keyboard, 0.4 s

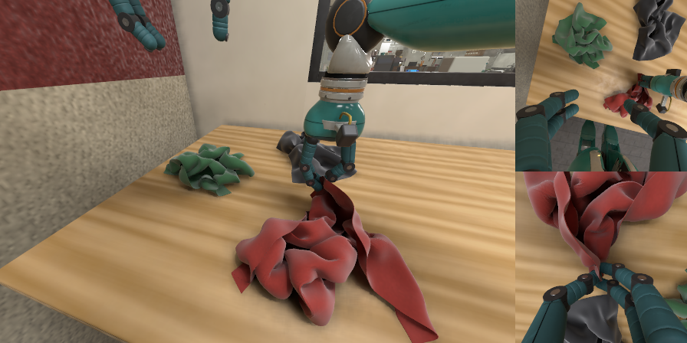R 120 192 273, 0 100 0, -99 0 10, 0, tips 0 -8 144, 12 5 146, -12 -3 145. L -85 -34 257, 10 99 14, 100 -10 0, 64, tips 0 41 146, 12 -40 147, -12 -40 147. Base. Head 14 32. Camera 1065, 0 53 85, 100 0 0

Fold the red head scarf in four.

R> d12 r10 s7 q2
